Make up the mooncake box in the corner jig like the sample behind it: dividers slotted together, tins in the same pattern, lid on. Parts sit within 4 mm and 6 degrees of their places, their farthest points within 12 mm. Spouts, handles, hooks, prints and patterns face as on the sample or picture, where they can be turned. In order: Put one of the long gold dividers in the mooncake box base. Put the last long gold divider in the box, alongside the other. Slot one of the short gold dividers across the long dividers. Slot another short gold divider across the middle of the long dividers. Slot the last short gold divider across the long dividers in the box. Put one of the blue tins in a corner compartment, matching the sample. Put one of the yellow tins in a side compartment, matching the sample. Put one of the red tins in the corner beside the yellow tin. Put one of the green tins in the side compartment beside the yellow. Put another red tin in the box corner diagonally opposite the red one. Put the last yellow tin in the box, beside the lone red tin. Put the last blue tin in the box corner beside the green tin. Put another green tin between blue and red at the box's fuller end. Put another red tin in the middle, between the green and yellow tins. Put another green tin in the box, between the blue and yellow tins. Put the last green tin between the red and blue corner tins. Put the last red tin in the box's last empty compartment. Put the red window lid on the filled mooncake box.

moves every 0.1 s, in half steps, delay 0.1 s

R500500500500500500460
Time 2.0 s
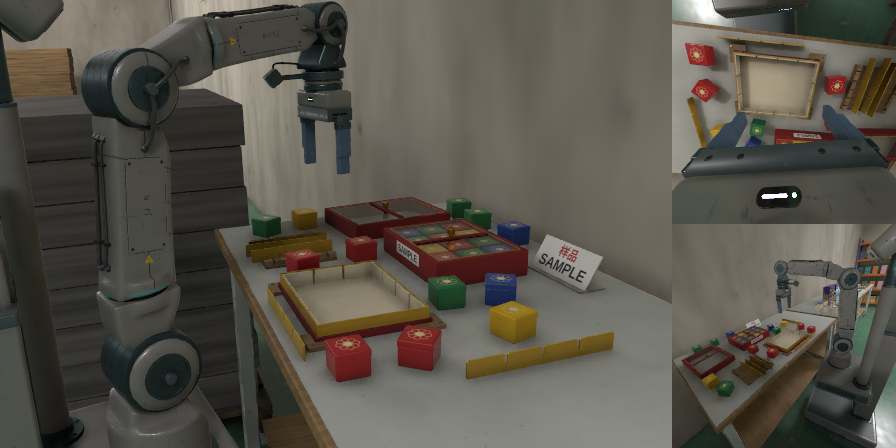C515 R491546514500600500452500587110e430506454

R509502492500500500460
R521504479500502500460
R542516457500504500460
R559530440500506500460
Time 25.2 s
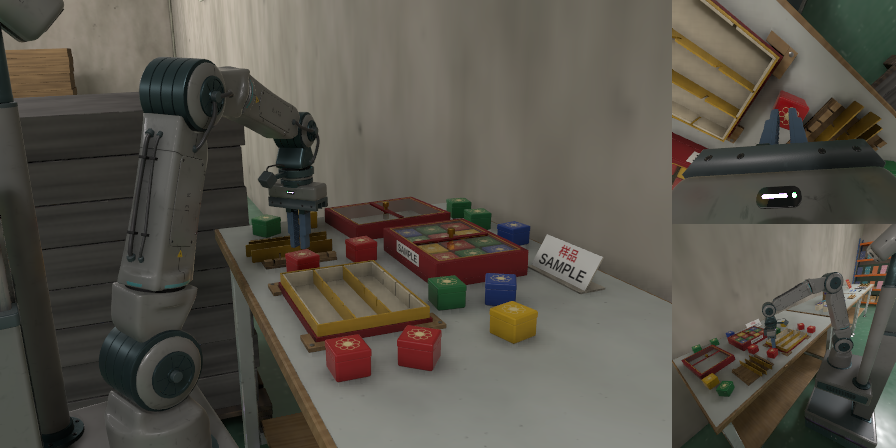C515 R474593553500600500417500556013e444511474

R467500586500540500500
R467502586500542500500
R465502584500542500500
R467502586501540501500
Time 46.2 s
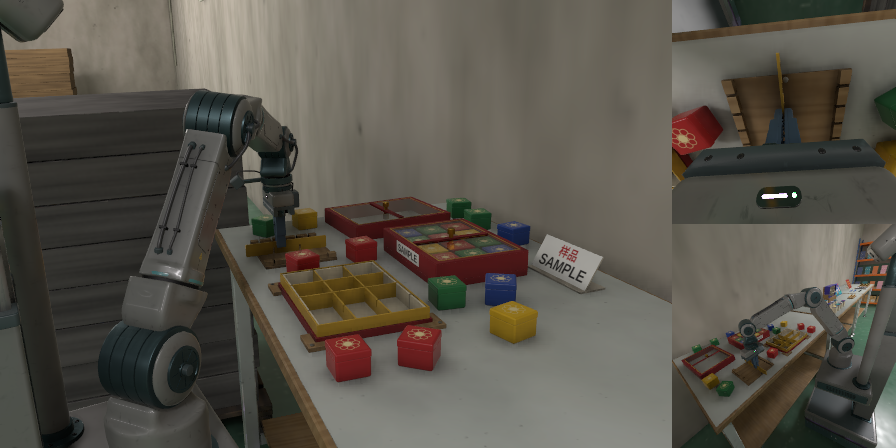C515 R462603586500600500468500595002e449524501

R512456471
R526458442
R540466416
R546474401
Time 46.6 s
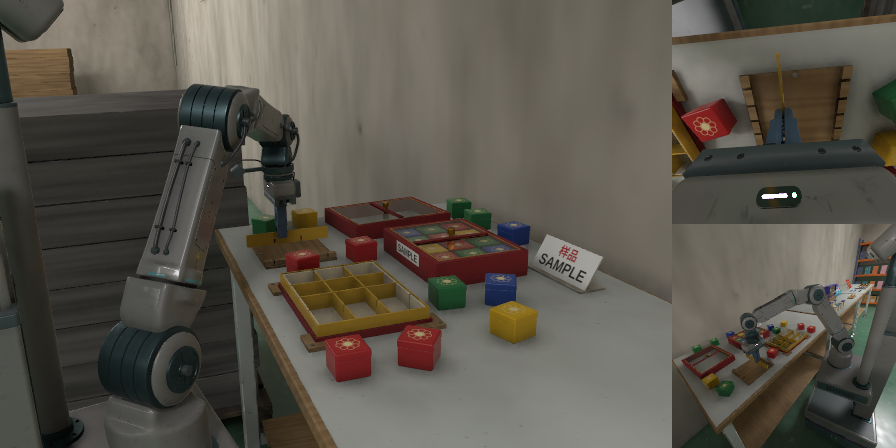C515 R466595578500600500468500595002e447518491

R549482392
R549486390
R549490390
R550492391
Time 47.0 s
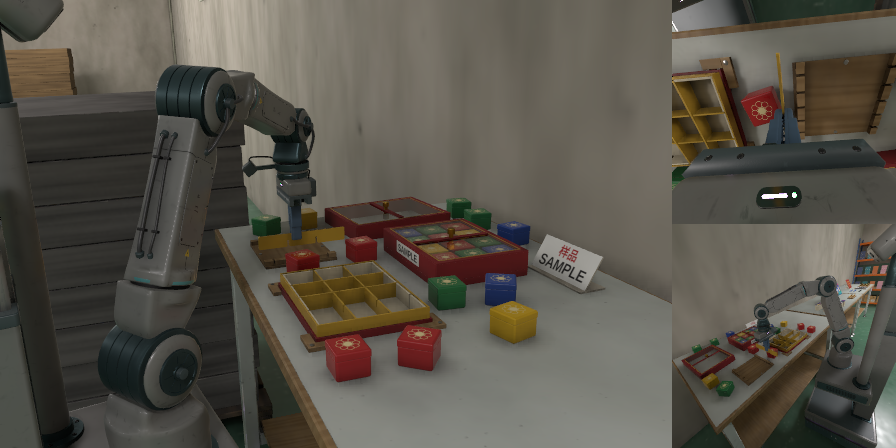C515 R475592556500600501468499595002e443511474

R550494391
R550496391
R549498390
R550500391
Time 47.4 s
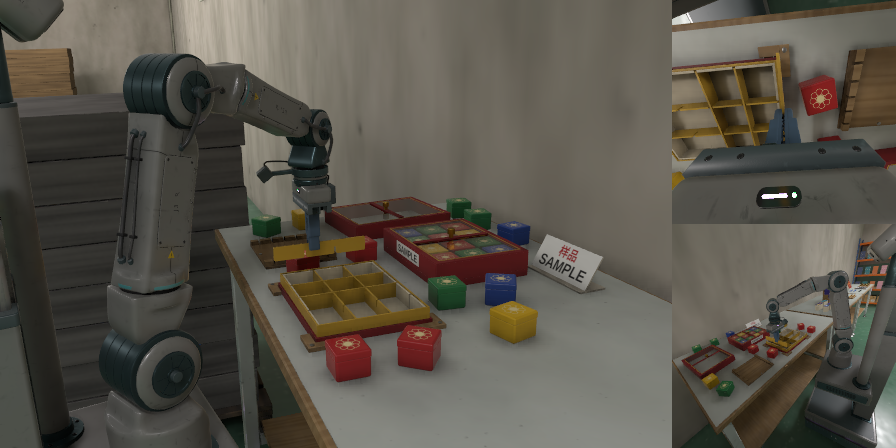C515 R485591534500600501468499595002e437507462

R550500391
R550502391
R549504392
R547506397
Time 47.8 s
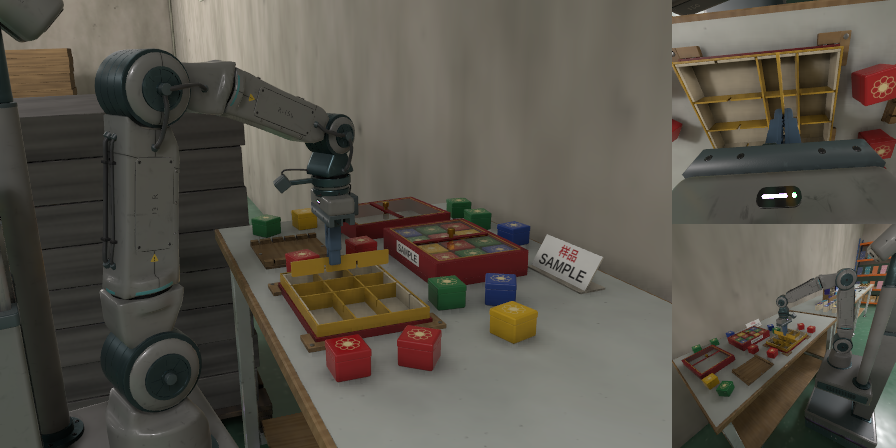C515 R495591511500600501468499595002e432506454

R538510416499502499500
R528514438
R515514468
R506512489
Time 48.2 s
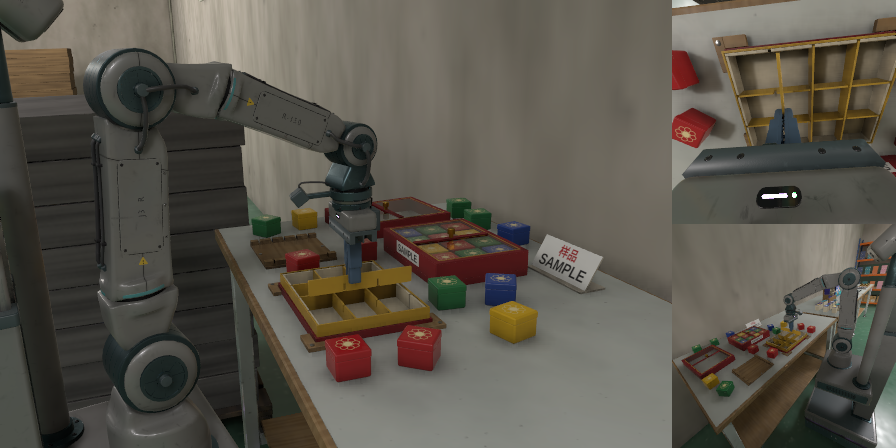C515 R502593495500600501469500595002e431506452

R500508500
hold
hold
hold
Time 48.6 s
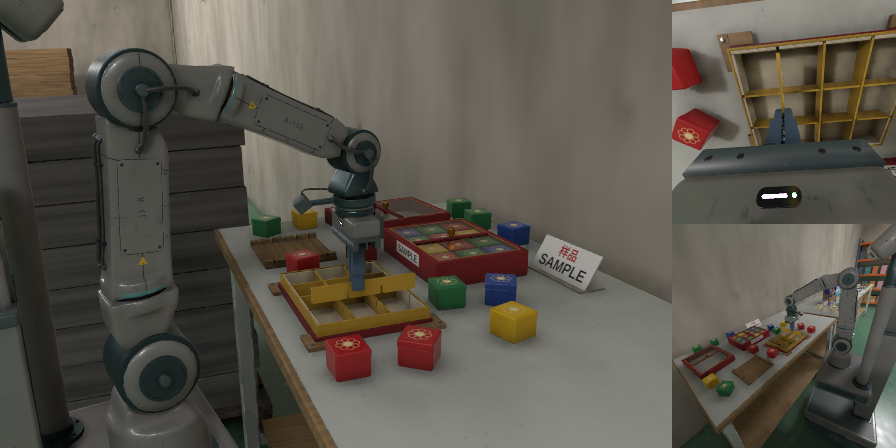C515 R502595495500600500469500595002e431506452

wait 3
R493508498
R487514498500498500500
R489516499
R497510500
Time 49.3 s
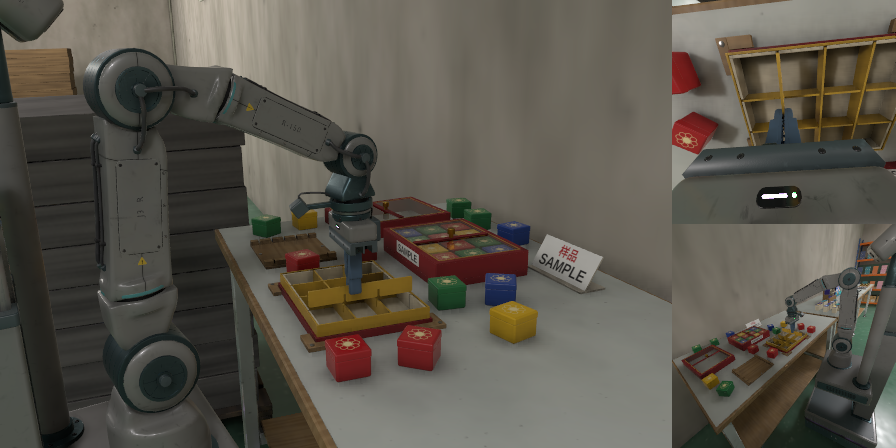C515 R501597495500600500468500595002e430506452

R500506497
R502504493
R503504492
R503504492
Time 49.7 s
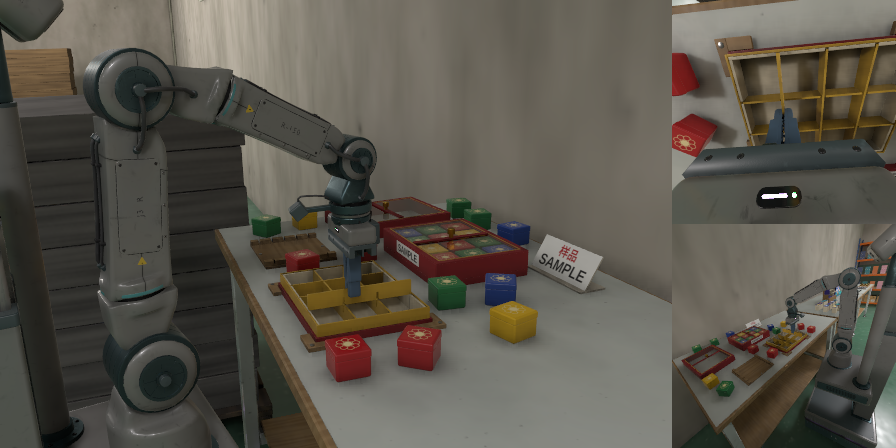C515 R501598494500600501468499595002e430506452

R501504499
R499506501
R500506503
hold
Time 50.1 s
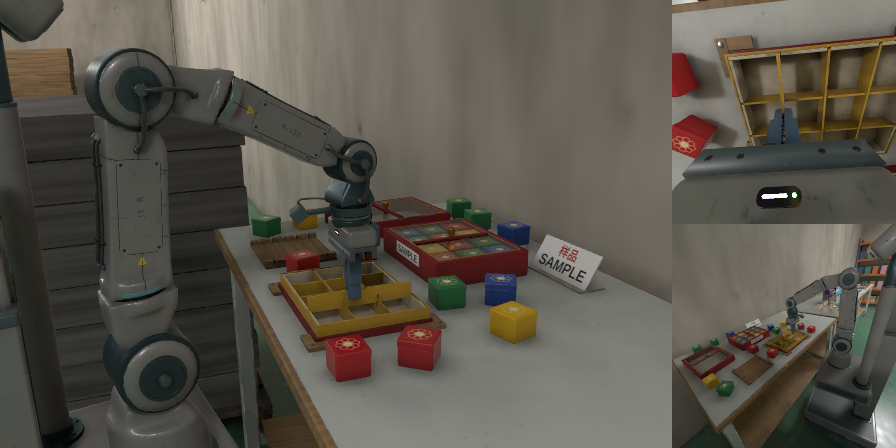C515 R501598494500600500468500595002e431506452

hold
hold
R500512500
R500526500
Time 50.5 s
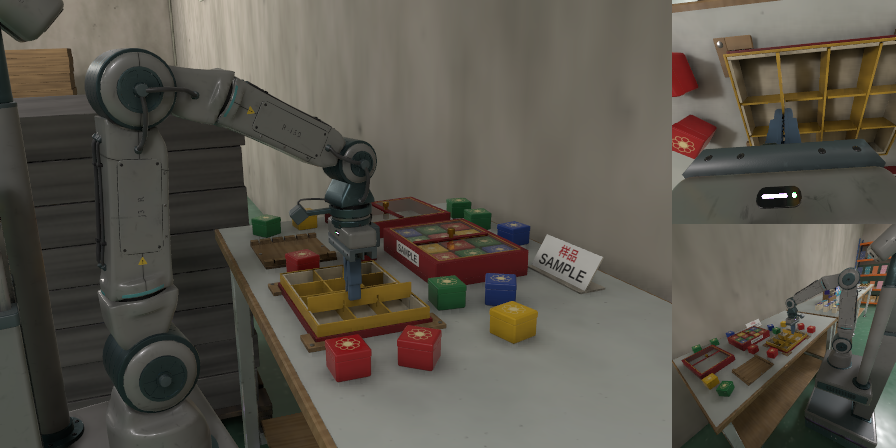C515 R501599494500600500468500595002e431506452

R500534500
R500532500
R500520500
hold
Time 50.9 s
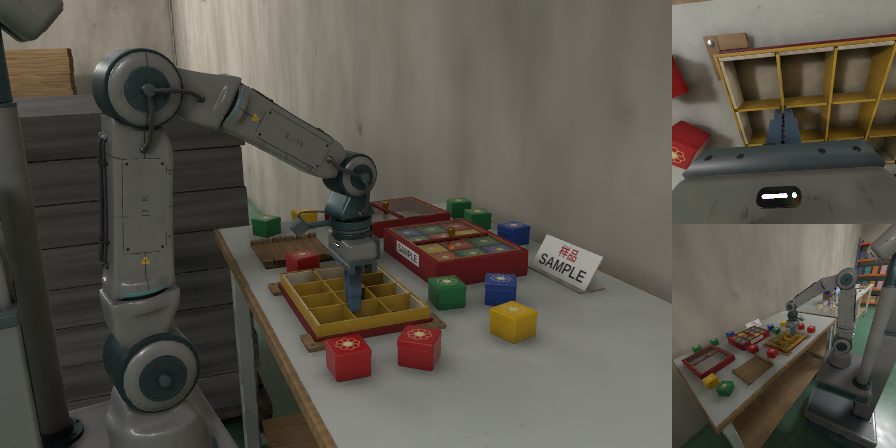C515 R501604494500600500468500595002e433506453

hold
R500504500500500500511
hold
hold
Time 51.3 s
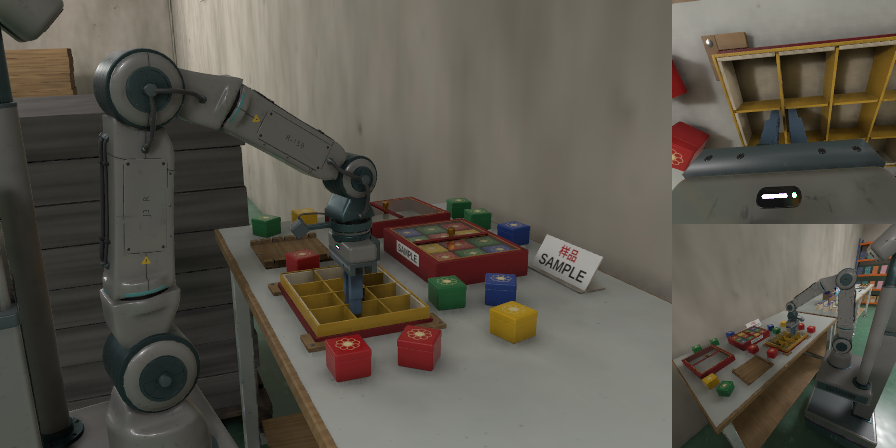C515 R501605494500600500468500595013e433506453

hold
R500490500
R500472500
R506460500500498500500
R517458504500492500500
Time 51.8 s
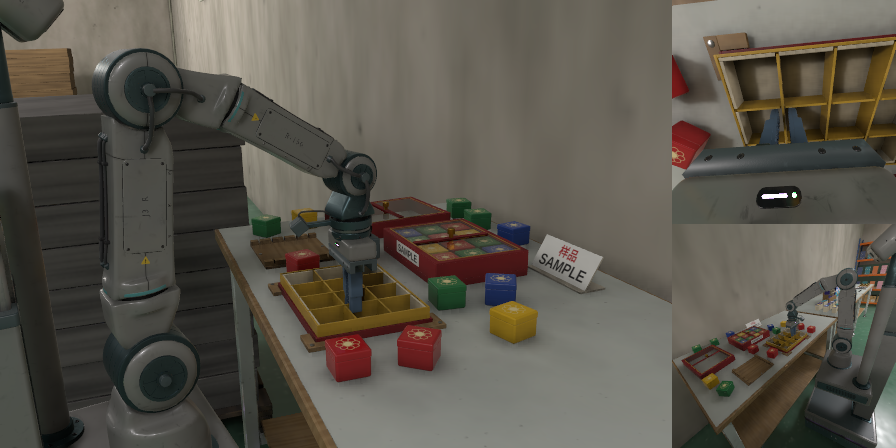C515 R501601494500600500468500595013e432506452

R536466508500484500540
R559474515500474500540
R575482519500468500540
R585486521500464500521
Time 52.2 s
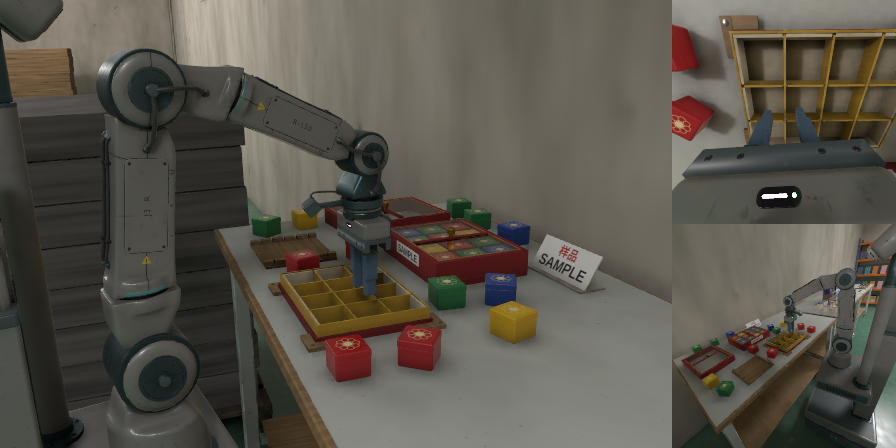C515 R509595496500600500456500590058e439507456

R588488521499462499500
R588492521499460499500
R587494522500462500500
R587494522500462500500
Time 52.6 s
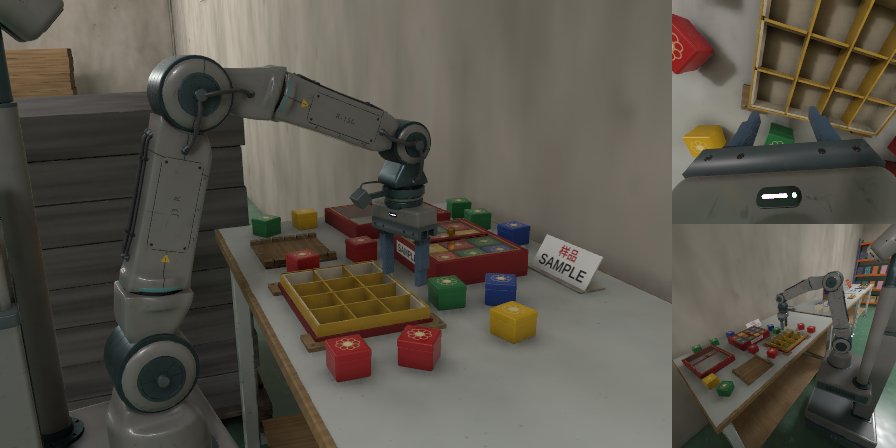C515 R527593501500600500433500574070e453511464

R587494522500462500500
R587496522501462499500
R588498521501462499500
R588500521500462497500
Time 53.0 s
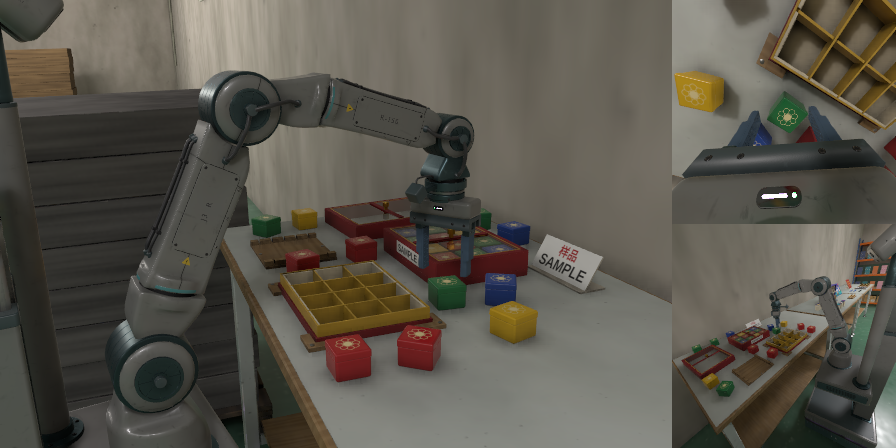C515 R545591505500600500416499554070e469518469

R585502521499464499500
R580504520500464500500
R566506517500470500500
R547508511501478499500
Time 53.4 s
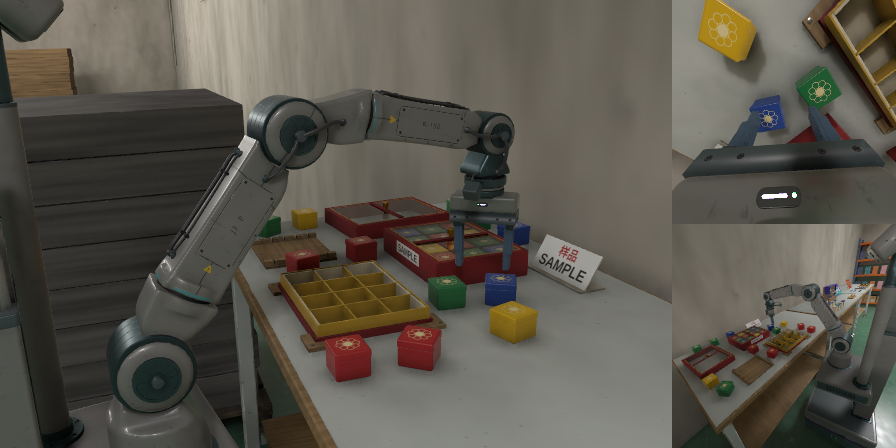C515 R562592509499600500405499530070e483528474

R528508507501488499500
hold
hold
hold
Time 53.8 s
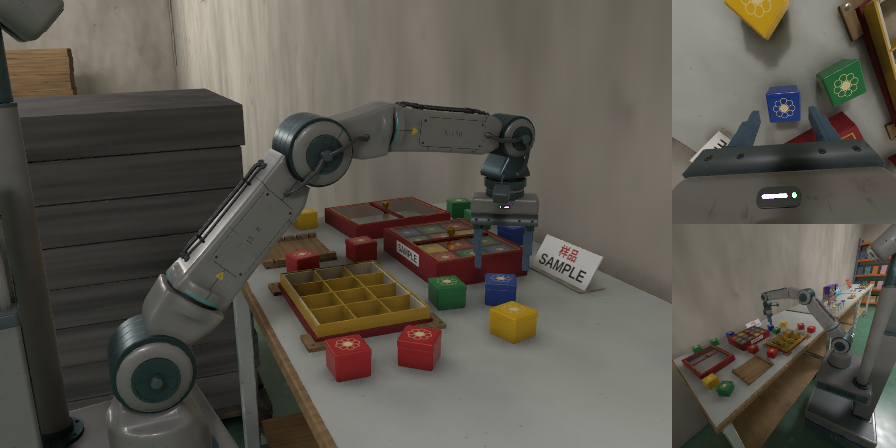C515 R567593510500600500403500523070e487531474

R500500500
hold
hold
R500514500
R500528500
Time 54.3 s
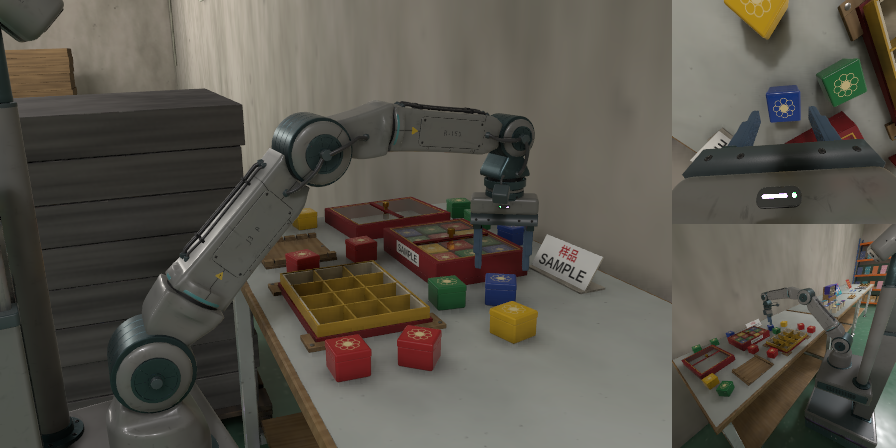C515 R567594510500600501403500523070e487531474

R500538500
R500534500
R500524500
R500512500
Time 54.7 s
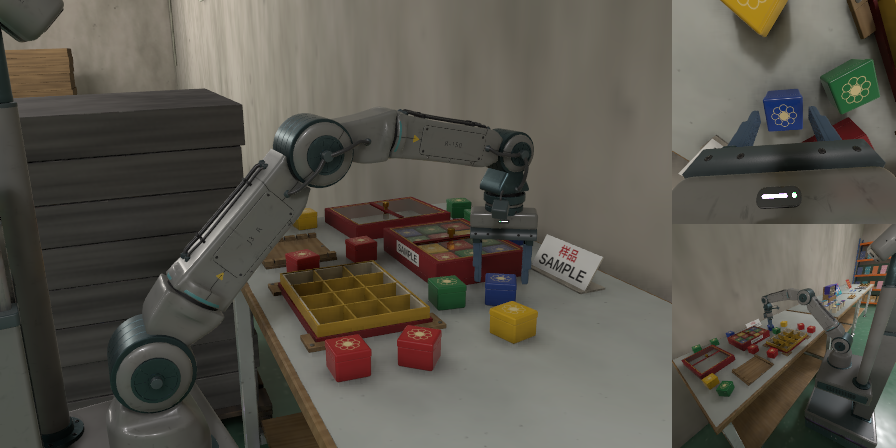C515 R567601510500600500403500523070e487532475

hold
hold
R500498500499502499478
hold
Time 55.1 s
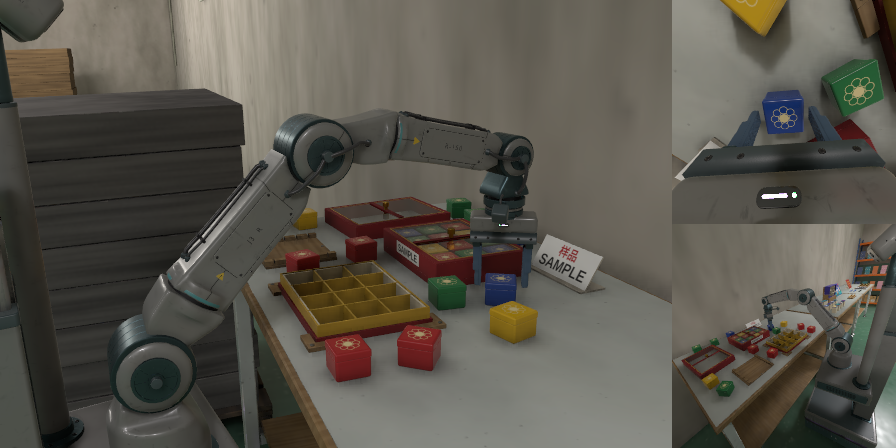C515 R567601510500600500403500524053e487531475

R500500500500500500500
hold
R500496500500500500493
R500482500500500500504
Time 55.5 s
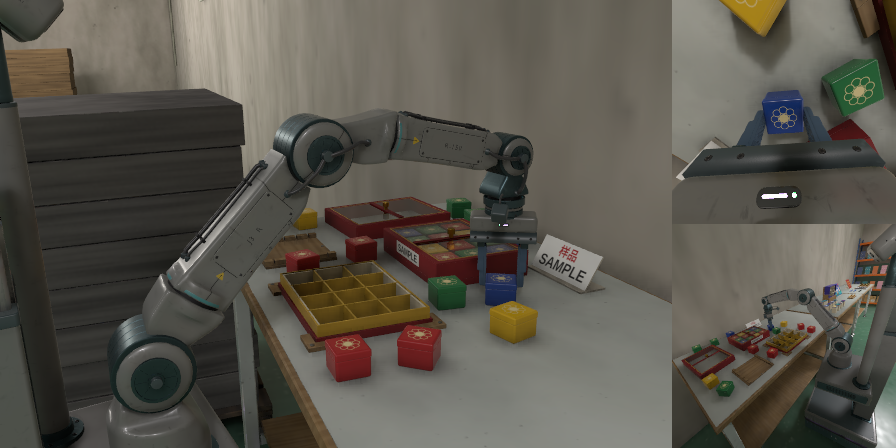C515 R567601510500600500403500524053e487531475

R496462498500498500500
R482438492500494500500
R464422487500488500500
R439428477500480500500
